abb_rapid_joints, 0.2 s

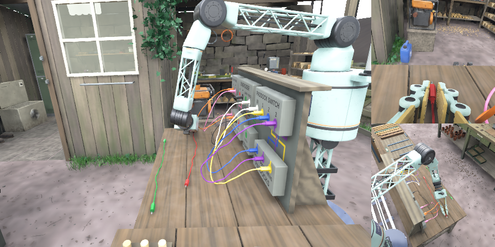R joints -12 78 90 -60 66 -12, 741 -126 33, -18 -85 -49, -98 21 0, 14. Torso joints 330. Camera 756 1141 494, 2 -95 -32, -100 -1 -4
MoveAbsJ [-11.8,78.0,89.6,-60.4,66.0,-12.3], vmax, fine, tool0;
g_MoveTo 13.6;
Set_torso [330.4];

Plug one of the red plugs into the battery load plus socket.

MoveAbsJ [-11.3,76.2,88.0,-57.9,67.7,-15.8], vmax, fine, tool0;
g_MoveTo 0.0;
